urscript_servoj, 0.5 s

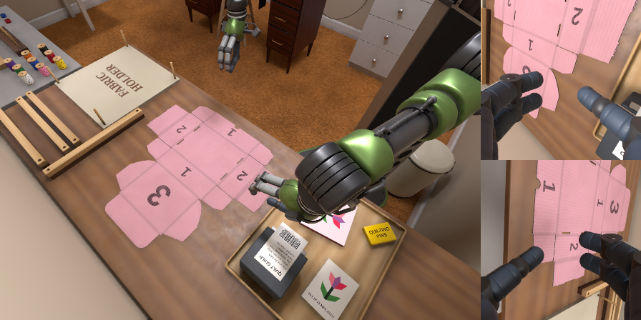R joints 8 9 83 5 -95 -58, 574 -196 166, 40 56 -72, 50 53 68, 33, tips 0 -25 145, 12 25 146, -12 25 146. L joints 16 22 69 3 -95 -67, 621 274 178, 35 -56 -75, -52 55 -65, 32, tips 0 25 145, 12 -25 146, -12 -25 146. Torso joints 839. Base. Camera 750 477 690, -17 -51 -84, -95 30 1
servoj([0.1447, 0.1654, 1.4550, 0.0896, -1.6505, -1.0158]) # right
rq_move(187) # right
set_thumb([0.000, -0.025, 0.145]) # right
set_index([0.012, 0.025, 0.146]) # right
set_middle([-0.012, 0.025, 0.146]) # right
servoj([0.2740, 0.3780, 1.2045, 0.0553, -1.6629, -1.1753]) # left
rq_move(189) # left
set_thumb([0.000, 0.025, 0.145]) # left
set_index([0.012, -0.025, 0.146]) # left
set_middle([-0.012, -0.025, 0.146]) # left
set_torso([0.839])
set_base([0.000, 0.000, 0.0000])

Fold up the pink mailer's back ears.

servoj([0.1345, 0.1780, 1.4312, 0.1147, -1.4144, -1.3736]) # right
rq_move(176) # right
set_thumb([0.000, -0.029, 0.146]) # right
set_index([0.012, 0.027, 0.147]) # right
set_middle([-0.012, 0.027, 0.147]) # right
servoj([0.2323, 0.2922, 1.2941, 0.1171, -1.4133, -1.5004]) # left
rq_move(175) # left
set_thumb([0.000, 0.029, 0.145]) # left
set_index([0.012, -0.028, 0.147]) # left
set_middle([-0.012, -0.028, 0.147]) # left
